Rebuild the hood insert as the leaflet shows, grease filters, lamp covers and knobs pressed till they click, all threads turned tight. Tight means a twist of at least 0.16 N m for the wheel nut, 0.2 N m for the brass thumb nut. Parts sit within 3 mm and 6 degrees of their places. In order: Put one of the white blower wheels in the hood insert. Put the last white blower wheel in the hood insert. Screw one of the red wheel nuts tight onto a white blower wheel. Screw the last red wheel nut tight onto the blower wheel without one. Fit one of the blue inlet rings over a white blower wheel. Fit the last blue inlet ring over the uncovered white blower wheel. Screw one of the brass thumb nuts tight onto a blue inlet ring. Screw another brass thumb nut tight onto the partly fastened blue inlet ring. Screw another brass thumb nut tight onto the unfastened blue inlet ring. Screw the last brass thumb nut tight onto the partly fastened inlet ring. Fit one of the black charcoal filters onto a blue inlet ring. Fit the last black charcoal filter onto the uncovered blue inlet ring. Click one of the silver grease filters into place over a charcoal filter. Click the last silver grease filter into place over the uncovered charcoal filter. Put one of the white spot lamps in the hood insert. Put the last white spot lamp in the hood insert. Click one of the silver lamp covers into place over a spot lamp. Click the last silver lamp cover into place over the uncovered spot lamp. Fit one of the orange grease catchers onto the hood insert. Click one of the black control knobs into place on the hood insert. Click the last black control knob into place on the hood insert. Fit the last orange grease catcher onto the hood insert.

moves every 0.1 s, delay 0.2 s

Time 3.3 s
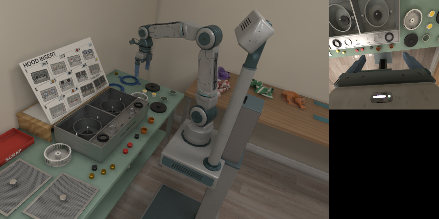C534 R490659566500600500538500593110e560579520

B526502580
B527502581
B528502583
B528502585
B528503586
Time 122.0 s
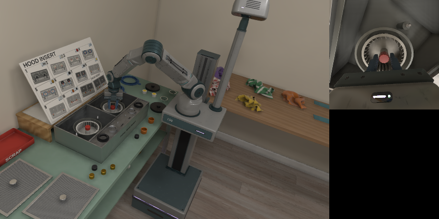C534 R456734581500600500595500530035e505613542

R500500500500444501500
R501500500500443500500
R500500500500443500500e500494519
R500500501500444500500
R500500500500444500500
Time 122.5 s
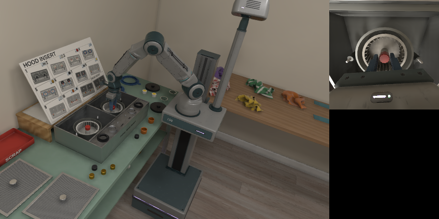C534 R456734581500600500510500600035e506607556

R500499500500444500500
R500499500500443500500
R500500500500443500500
R500500501500444501500
R500500501500444501500
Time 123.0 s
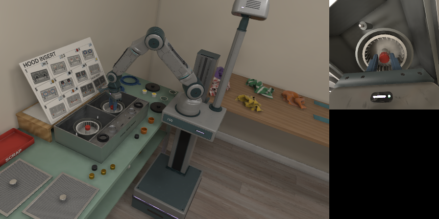C534 R456734580500600500418500557035e507604568

R501499500500444500500
R500500500500444500500
R500500500500444500500
R500500500500443500500
R500500500500447500500
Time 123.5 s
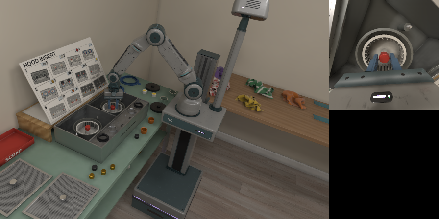C534 R456734581500600500406500466035e507603578

R500500500500467500500
hold
hold
R501500500
R501500500499500500465e500499497
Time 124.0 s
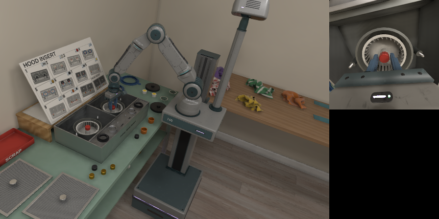C534 R456734581500600500452500412034e508604585

R500500500e500499497
Re500500499
hold
R500500501500504500500
R500500500500524500500
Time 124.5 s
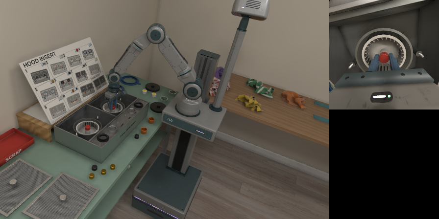C534 R456734580500600500452500412029e508604584

R500500500500545500500
R500500500500554500500
R500500500500556500500
R500500500500556500500
R500500500500556499500
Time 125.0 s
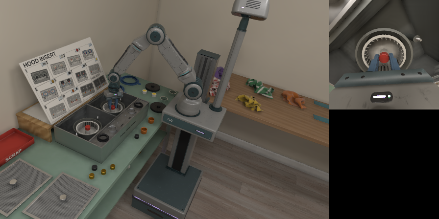C534 R456734580500600500408500460029e507603577

R501500500500556499500
R501500500500556499500
R501500500500556499500
R501500500500556499500
R501500499499556499500
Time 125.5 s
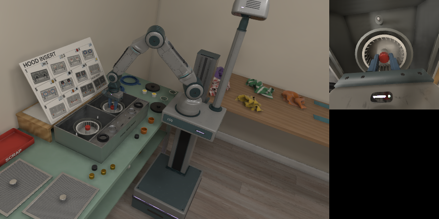C534 R456734581500600500420500560029e507604566

R501500499499556499500e498507476
R501501499499556499500
R501501499499556499500
R501501499499556499500
R501501499499556499500
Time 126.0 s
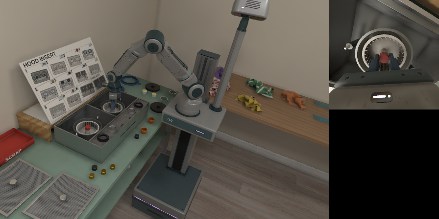C534 R456734581500600500513500599029e506608553

R501501499499556499500
R501501499499555500500
R501501499500547500500
R500501499500537500500
R500501499499528500500
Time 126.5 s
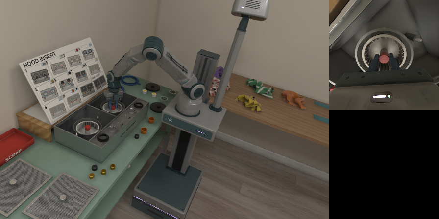C534 R456734581500600500592500540029e505613542

R500501499499523500500e499507490
R500501499500518500500
R500501498500514500500
R500501498500509500500
hold
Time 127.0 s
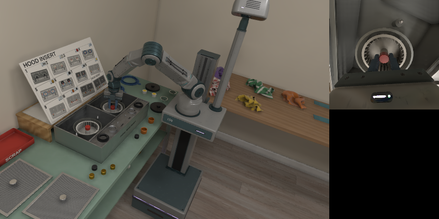C534 R456734581500600500600500499029e505615538

R500501499
hold
R500501499499500500513
hold
hold
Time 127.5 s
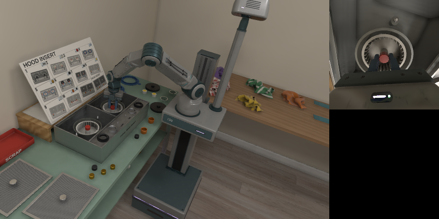C534 R456734581500600500600500491042e505616537

hold
R501498500
R500491500
R500482501
R501474501
R501469504
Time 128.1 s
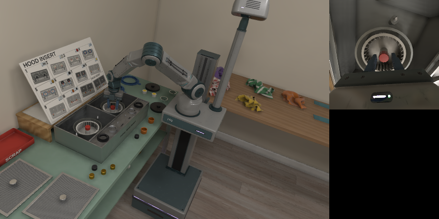C534 R456732580500600500600500491042e506615537

R501472514500498500500
R501478527500495500481
R502484543500491500500
R503487557500487500500
R504491563500483500500
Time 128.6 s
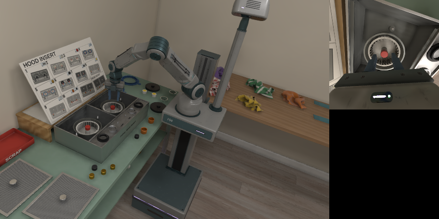C534 R457718589500600500600500496023e510607544

R505494565500480500500
R504497566500478500500
R504498567500476500500e488507545
R505499566500474501500e489509545
R504500565501474501500e492509547
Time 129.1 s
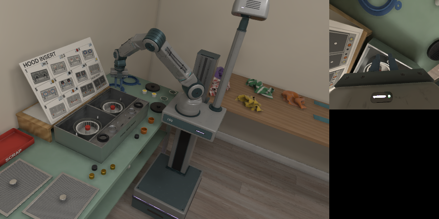C534 R459714623500600499595500531023e504607569

R505502566501474501500e494512550
R504504566500474501500
R504506565500475500500
R504509564501477500500
R505515563501479501500
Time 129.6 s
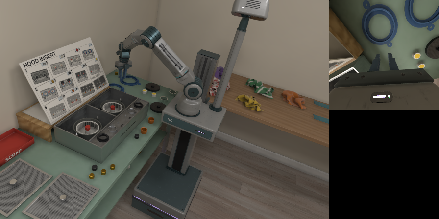C534 R461715655500600499572501569023e501613590

R504520560501482501500
R503527548500487501500
R502532532500491501500
R501529516501495501500
R499522505501498500500
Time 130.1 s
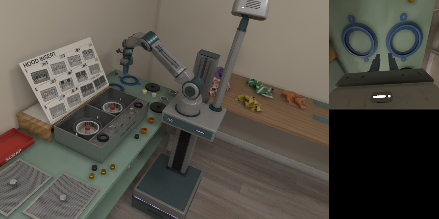C534 R463724687500600499543501590023e500629617

R499512500
hold
hold
hold
hold
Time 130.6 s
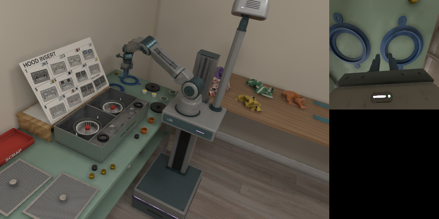C534 R463734691500600499539501592023e500636622

hold
R501509500
R501519500501500501500
R501524500
R501522500
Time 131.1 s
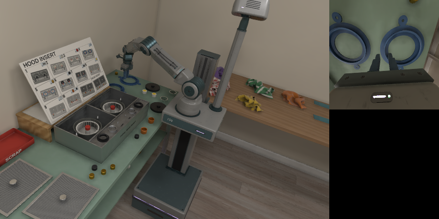C534 R464738691500600500539500592023e499638622

R501518500
R501513500
R500507500500500500500
hold
hold
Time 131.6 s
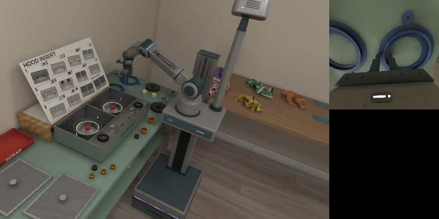C534 R464746691499600500539500592023e498642624

R500500500500500500477
hold
hold
hold
hold
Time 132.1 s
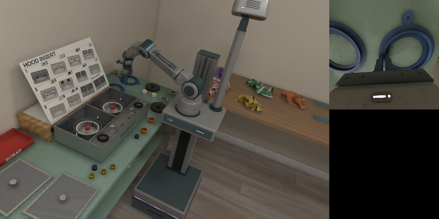C534 R464746691500600500539500592005e498642624

hold
R501491500
R501480500500499499500
R501465499500496499500e503481491
R503454497500493500500e505473488
R506445492500489500500e510462485
R512443487500487500500
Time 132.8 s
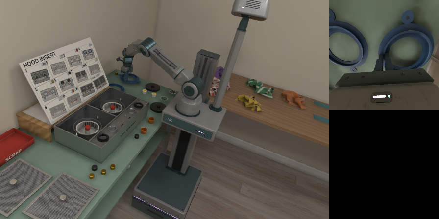C534 R464738691500600500537500593005e499638622

R519453479500485500500
R524467471500484499500
R526483459500481499500
R526494449500479500500
R520499442500477500500
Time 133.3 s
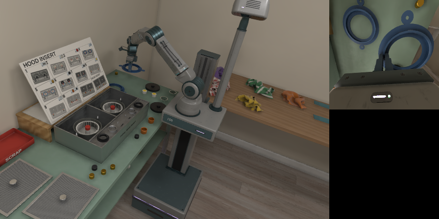C534 R473712680500600500509500600005e510611609

R511500438500476499500
R502500437500475499500
R497500436500474500500
R495499437500475500500
R493499437500475500500
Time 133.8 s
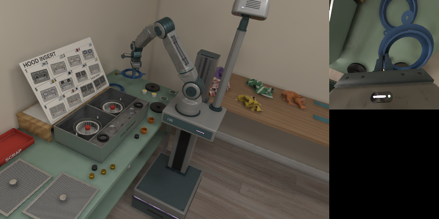C534 R480712648500600500465500594005e520595592

R491500437500476500500
R492500437500477500500
R492499437500478500500
R492499437500479500500
R492500436500482500500
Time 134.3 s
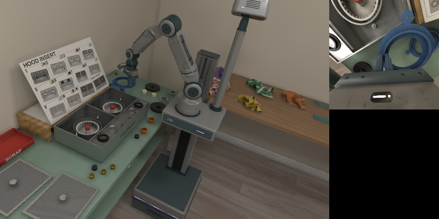C534 R476712614500600500427500569005e527589579

R492501437500484500500
R492503443500487500500
R494507451500491500500
R496512466499495500500
R498516479499497500500
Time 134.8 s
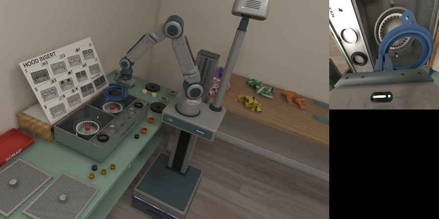C534 R472713582500600501410500544005e528588567

R499518492
R500517498
R500510500
hold
hold
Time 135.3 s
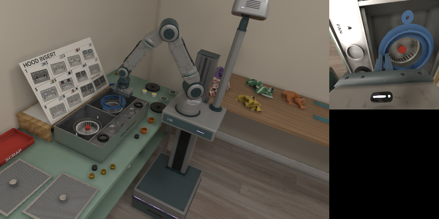C534 R471721574501600500408501540005e522592565

hold
R498501501501501502500
R497501501501502503500
R498503501
R499504500
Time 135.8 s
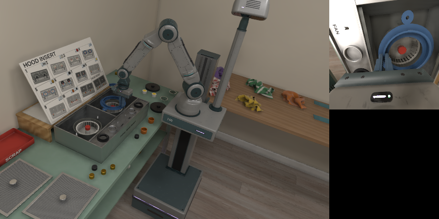C534 R470722574499600500409499542005e522592565

R500505500
R500505500
R500505500e496504496
R500505500
R500505500
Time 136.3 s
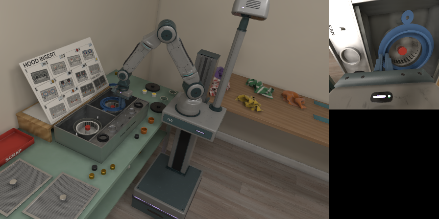C534 R470725574498600500409498542005e520593564

R500506500
R500506500
R500505500
R500504500
R500505500
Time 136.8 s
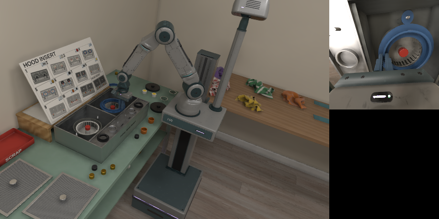C534 R470728574498600500409498542005e517595564

hold
R500500500
hold
hold
hold
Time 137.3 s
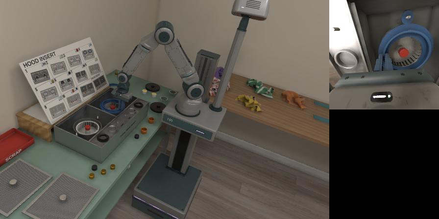C534 R470728574498600500409498542005e517595564

hold
hold
R500500500500500500513
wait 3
R500497500
R500488500500500499500
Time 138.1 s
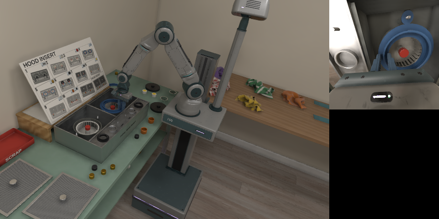C534 R470728574498600500409498542018e517595564

R500481503500501498500
R499477509500502498500
R497478521500506499504
R495481537500511500500
R493486550500517500500
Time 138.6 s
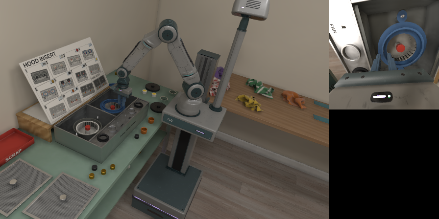C534 R469719578500600501411500546021e523591566

R491490559500525500500
R490494562500530500500
R491496563500534500500
R491498564500537500500
R490499564500539500500
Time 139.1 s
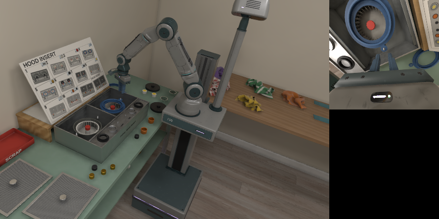C534 R465714609500600500442500582022e519594576

R490500563500540500500
R491502563500540500500
R491504563501539500500
R491507563501537500500
R491511562500534501500
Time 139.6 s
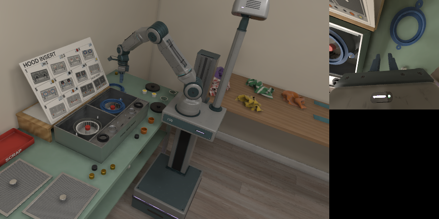C534 R460714640501600500506500600022e509603585

R491516560500531501500
R493523554500526500500
R494530540501519500500
R496532525501512501500
R498527511501506501500e492522509
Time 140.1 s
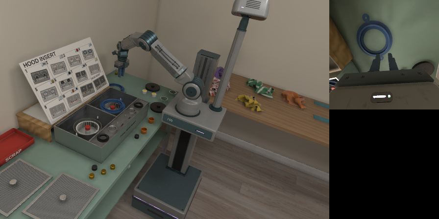C534 R456725673501600500561500579022e496626606

R500518503
R500508499
R500502499500500500500
hold
hold
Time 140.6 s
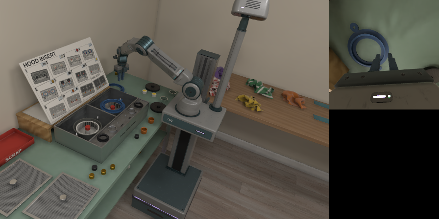C534 R455733676500600500566500576022e494633608

R501510500
R502520500
R502525500
R501524500
R500519500500500501500
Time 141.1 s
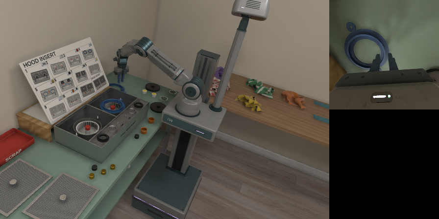C534 R456739676500600500566499575022e493635609

R500514500
R501507500
hold
R500500500
R500500500500500500478
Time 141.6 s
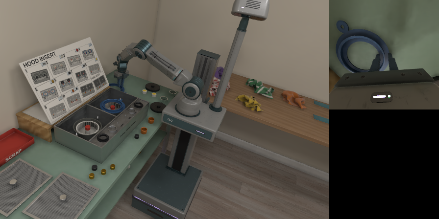C534 R456746676500600500566500575022e492640611

hold
hold
hold
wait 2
R500490500
R500478500499499500500
